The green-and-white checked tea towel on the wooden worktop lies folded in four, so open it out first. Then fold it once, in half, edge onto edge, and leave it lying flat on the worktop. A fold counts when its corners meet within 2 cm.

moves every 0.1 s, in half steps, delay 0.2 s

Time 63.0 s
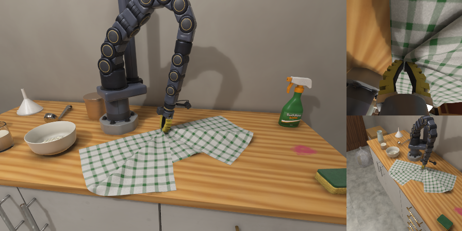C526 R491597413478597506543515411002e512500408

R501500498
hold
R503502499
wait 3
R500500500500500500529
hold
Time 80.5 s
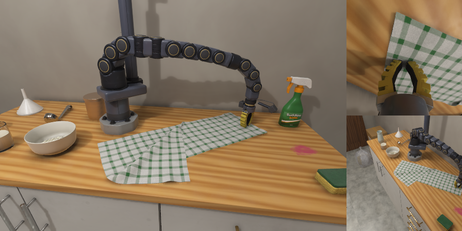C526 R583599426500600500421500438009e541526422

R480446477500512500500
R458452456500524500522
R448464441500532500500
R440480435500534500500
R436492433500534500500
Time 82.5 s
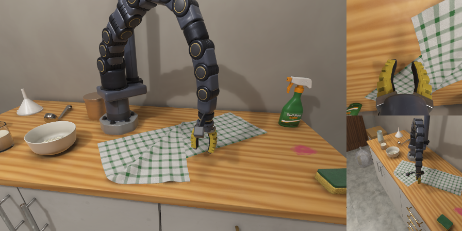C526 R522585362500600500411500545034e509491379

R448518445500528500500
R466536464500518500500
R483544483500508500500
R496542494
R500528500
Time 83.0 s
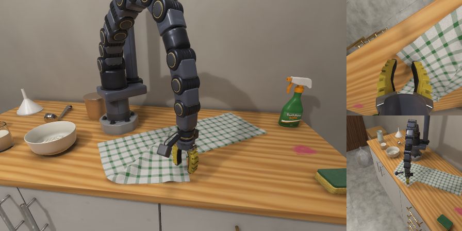C526 R509590348500600501425500566034e498495364

hold
hold
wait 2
R499504502
R498508504
R498510504
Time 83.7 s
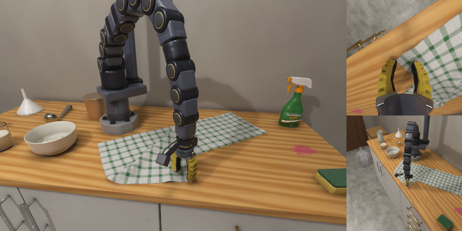C526 R508595347500600500425500566034e498500362

R498510504498500499500
R499510502
R500510500
R501510498
R500510500
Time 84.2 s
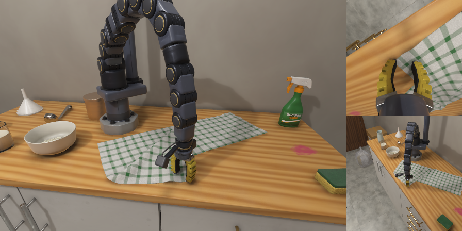C526 R508598348500600500425500566034e499502362

R500500500
hold
hold
hold
hold
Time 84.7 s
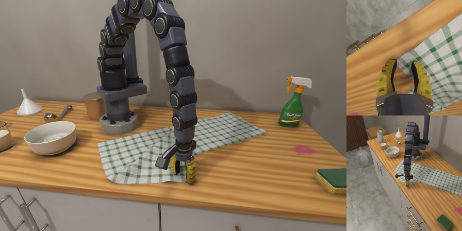C526 R508599348500600500425500566034e499503362

hold
R500502500
R500502500500500500496
R499502502
R497502503500500500490
R496502505
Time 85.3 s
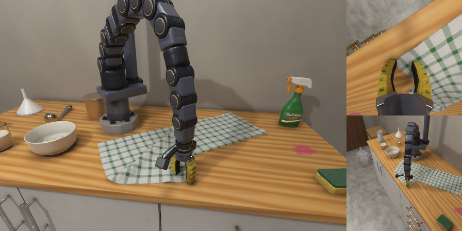C526 R508599348500600500425501566032e499503362

R496502505500500500490
R496502505499500502490
R497502503500500500491
R497502503500500500491
R499502502500500500494
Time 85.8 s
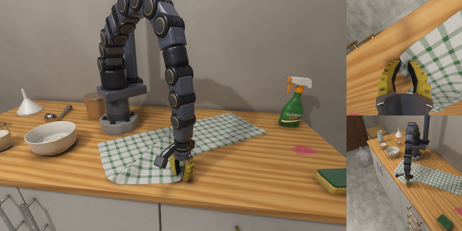C526 R507599349500600499425500566014e499503362

R500502500502500501495
hold
R500500500
hold
R500496500
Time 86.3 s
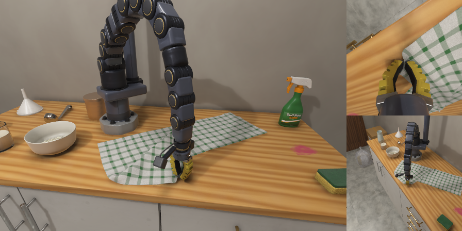C526 R507599349500600500425500566004e498503362

R492474503498496499500
R485448508498494499500
R474428514500492500500
R460416519502490501500
R451414524500490500500
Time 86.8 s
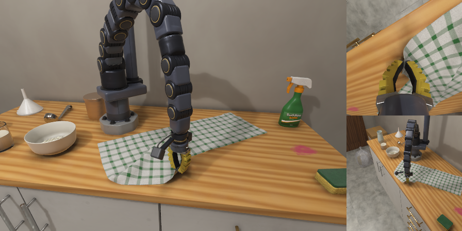C526 R504591351500600499423501564003e496497364

R439420531499490502500
R430430536499488502500
R422444541502488501495
R415458545502490501500
R429472535500492500500
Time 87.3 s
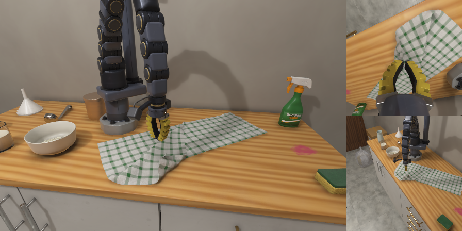C526 R488570359500600499416501555003e482475373

R463488518
R491498505
hold
hold
R505520503500504500500
R513548506500512500510
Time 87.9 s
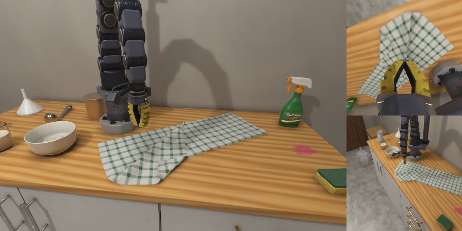C526 R477565365501600499414501551000e470468378

R522572506500516500507
R525592503502516501500
R526602497500510500500
R525604494500506500500
R532580484
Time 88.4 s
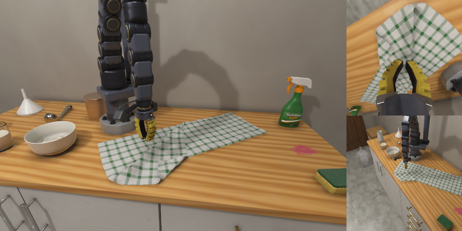C526 R481580366500600500419500559006e478481371

R540544470
R546518466
R549504465
R548500467
R550500464
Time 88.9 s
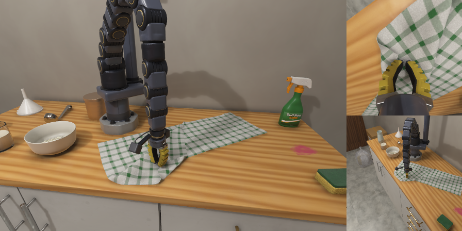C526 R491597360500600500421500562006e489499364

R549500465
R551500462
R550500464
R549500465500502500521
R539482472501506498500
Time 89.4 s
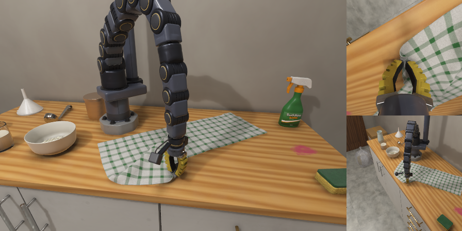C526 R504597351500600500421500562006e497501363

R519464487501508498522
R497466503498506499500
R475484521
R477496520
R489502510
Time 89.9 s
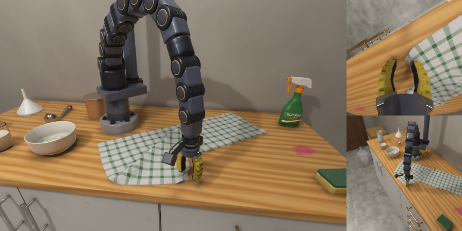C526 R511592346500600500424500565035e500498363

hold
R500500500
hold
R500502500
R499508502
R498510504
R498510504502502501500
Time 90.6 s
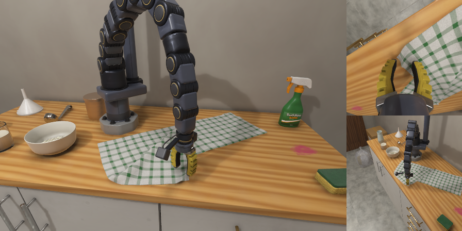C526 R508592348500600500424500565035e498497364

R499510502
R497510501
R497510503
R498510504
R499510502
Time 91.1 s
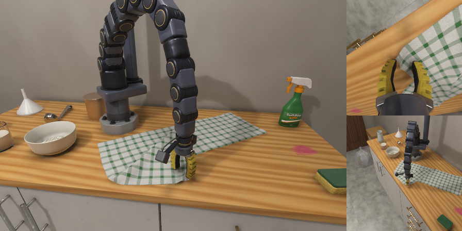C526 R508595349500600501425499566035e499499364

R499510502
R500510500
R500510500
R500510500
R500510500
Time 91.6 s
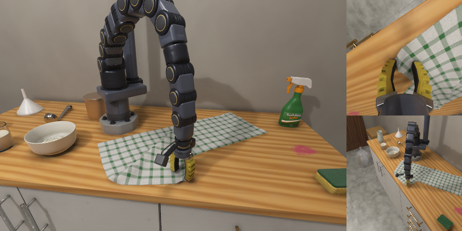C526 R507598350500600501425499566035e499502363

R500500500
R500498500500500500497
R500500500
hold
hold
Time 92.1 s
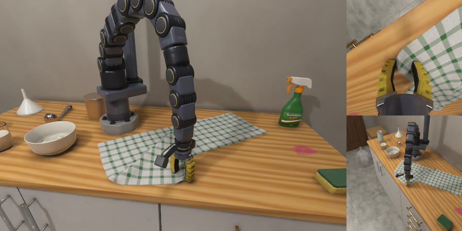C526 R507598350500600500425500566034e499503363

hold
R500502500
R500502500500500500496
R499502502
R497502503500500500491
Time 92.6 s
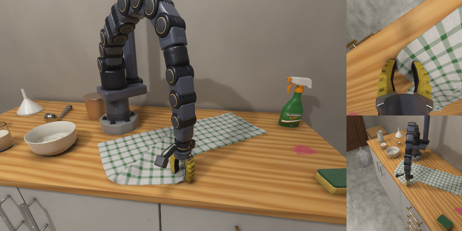C526 R507599350500600500425500566034e499503363

R496502505
R496502505500500500490
R496502505502500501490
R496502505502502501491
R496502505500502500491
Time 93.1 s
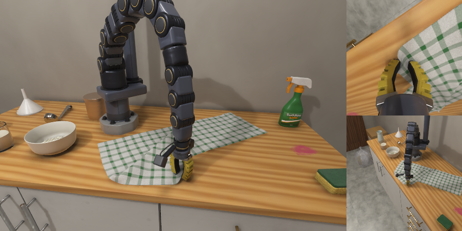C526 R507599350500600500425500566018e499502363

R497502501500500500494
R498500499500500500495
R500500500
hold
hold
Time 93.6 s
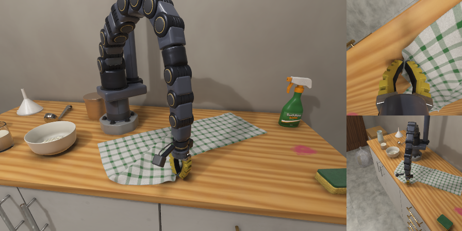C526 R506599351500600500425500566003e498502363

hold
R500498500500500500525
hold
hold
R499500502500500500477
R501500503
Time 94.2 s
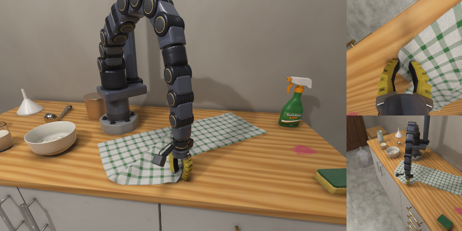C526 R506599351500600500425500566028e499502363

R503500503
hold
hold
hold
hold
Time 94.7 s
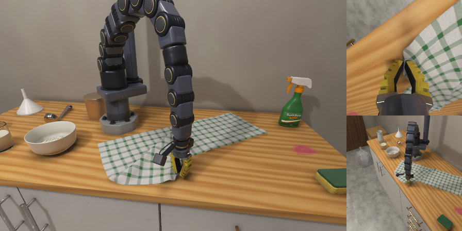C526 R506598351500600500425500566000e499502364

hold
R492474503500496500500
R483446508499494502500
R474426514501492503500
R463416518500490500500
R451416524500488500500
R440422530500488500500
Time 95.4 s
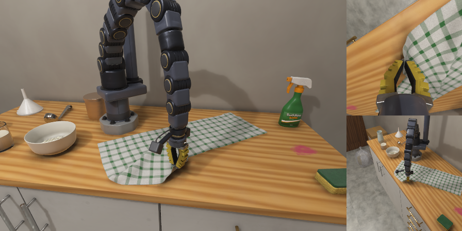C526 R503588353499600500423499563000e495492367

R429432533500490500500
R421442536501490503500
R414456542501488503500
R412468543504488502500
R414484542516490508500
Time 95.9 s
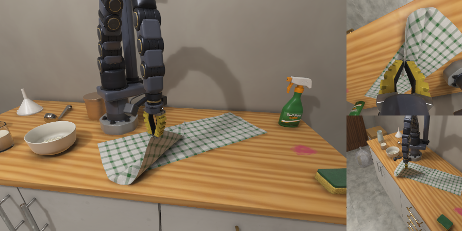C526 R486568362500600500416500555000e479472376

R418500539527490513500
R421516536533490511500
R419528537535490505500
R420540536533492500500
R422552535531492495500
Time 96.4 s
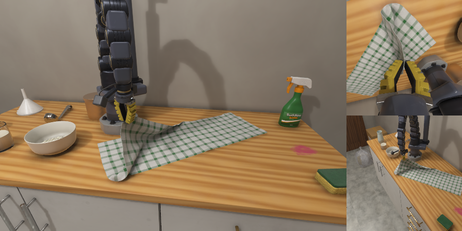C526 R463566374493598517411486544000e462469375

R427566534527492488500
R433574531518492484500
R446576526509492485500
R459572523502494486500
R471562515499494488500
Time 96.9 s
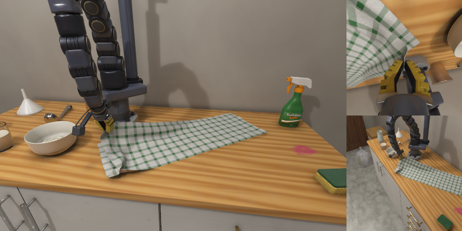C526 R442581383498591542407483532000e441487358

R482546509499496493500
R491524505499498497500
hold
hold
hold
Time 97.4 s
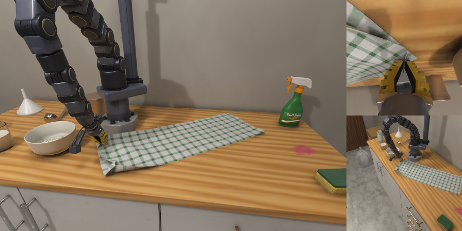C526 R435596387505590543404492528000e429504352

hold
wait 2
R503478499
R505452498504500500500
R510436498506500501500
R513428500507500503500
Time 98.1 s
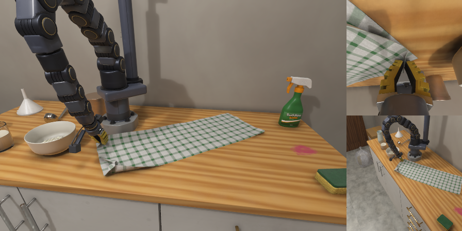C526 R435594386504590542404491528000e430501353

R518426499506500505500
R521426497501498507500e524428540
R522430495498498508500e525428545
R523434498497500507500e529434547
R521446498496500505500
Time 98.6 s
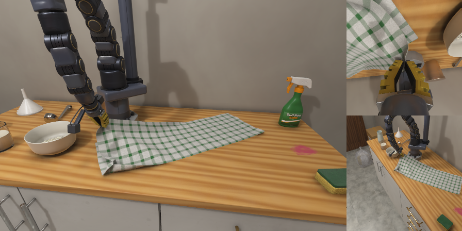C526 R439575386501589546405487527000e434482362

R516460499496498505500
R510480498
hold
hold
hold
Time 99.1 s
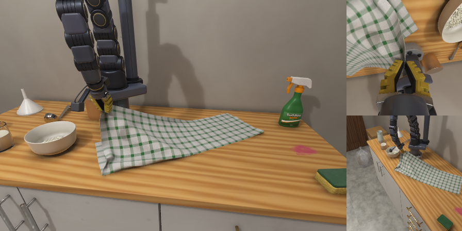C526 R444562385496590542405483527000e440469371

hold
hold
hold
hold
hold
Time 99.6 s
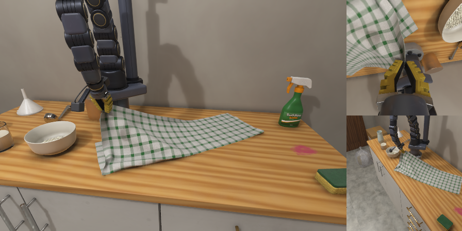C526 R444562385496590543405483527000e440469371

hold
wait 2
R493520501503500499500
R486544502505500498500
R479562502507502494500
R477572502506502492500
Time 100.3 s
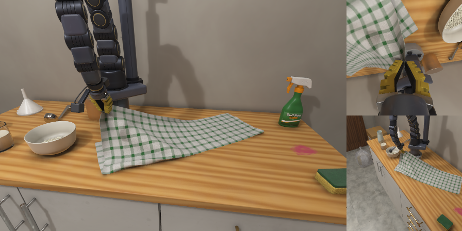C526 R443564385496590543405483526000e440471370

R475580506502502492500
R475582506495502491500
R477576507493502492500
R480564506494500493500
R485550504495500496500
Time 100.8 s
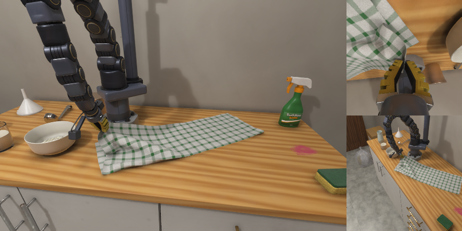C526 R437584386503589546405489528000e431491356

R489538504
R495520502498500499500
hold
hold
hold
